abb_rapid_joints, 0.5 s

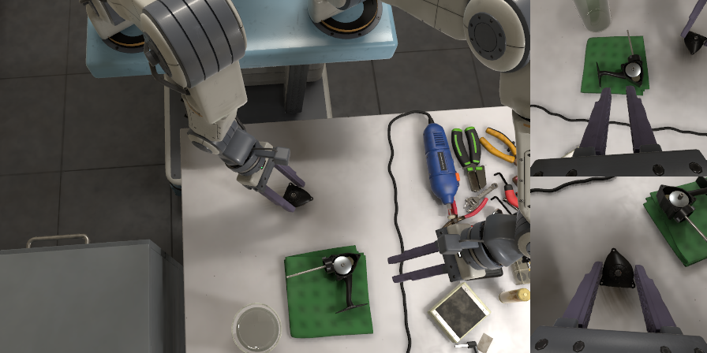R joints -30 49 142 153 48 -8, 564 78 48, 28 56 -78, 90 -44 0, 43. L joints 24 48 93 42 60 43, 731 236 138, 6 -61 -79, -99 -11 0, 20. Torso joints 680. Camera 818 4 980, -30 2 -95, 8 100 0
T_ROB_R: MoveAbsJ [-30.4,48.6,142.1,152.6,48.0,-7.9], vmax, fine, tool0;
T_ROB_R: g_MoveTo 43.4;
T_ROB_L: MoveAbsJ [24.5,47.9,93.0,41.8,60.5,43.5], vmax, fine, tool0;
T_ROB_L: g_MoveTo 20.1;
Set_torso [680.0];

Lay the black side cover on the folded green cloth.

T_ROB_R: MoveAbsJ [-30.2,41.4,141.7,151.6,41.5,-2.4], vmax, fine, tool0;
T_ROB_R: g_MoveTo 33.4;
